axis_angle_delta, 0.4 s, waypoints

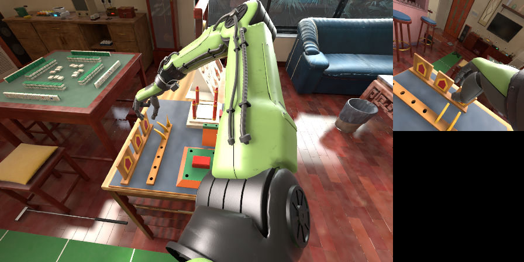R 491 -428 165, 4 19 -98, 83 53 13, 27, tips 15 26 124, 24 68 126, 6 68 125, -10 40 66. Base. Head -62 46. Camera 72 -71 608, 34 -61 -72, -88 -48 -1

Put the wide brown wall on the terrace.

position: 0.1 13.6 -0.9; rotation: -0.76 -0.05 -0.64 11.2; gripper: 2.7; thumb: 0.0 -0.1 0.0; middle: 0.0 0.0 0.0; ring: 0.0 0.0 0.0
